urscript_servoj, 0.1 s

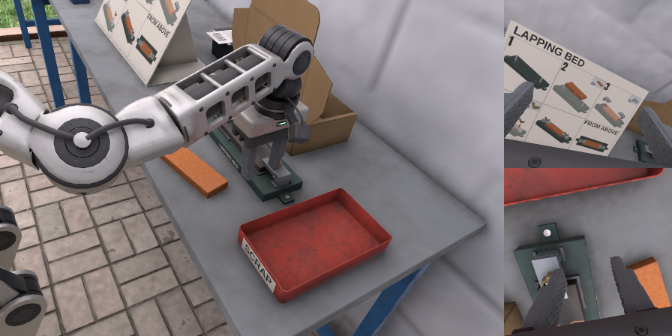R joints 53 41 -33 66 -128 104 99, 527 -392 916, 0 0 -100, -100 4 0, 48. L joints 17 74 20 135 69 -68 -129, 439 305 1221, 91 -21 -37, -9 -94 32, 110. Torso joints 437. Camera 173 -745 1335, 52 55 -65, 80 -59 14
servoj([0.9331, 0.7180, -0.5738, 1.1591, -2.2270, 1.8193, 1.7240]) # right
rq_move(144) # right
servoj([0.2890, 1.2842, 0.3448, 2.3614, 1.1975, -1.1921, -2.2445]) # left
rq_move(0) # left
set_torso([0.437])

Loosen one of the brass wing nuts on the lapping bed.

servoj([1.0166, 0.6755, -0.5974, 0.9857, -2.2634, 1.7794, 1.6819]) # right
servoj([0.2877, 1.2831, 0.3449, 2.3607, 1.1970, -1.1920, -2.2459]) # left
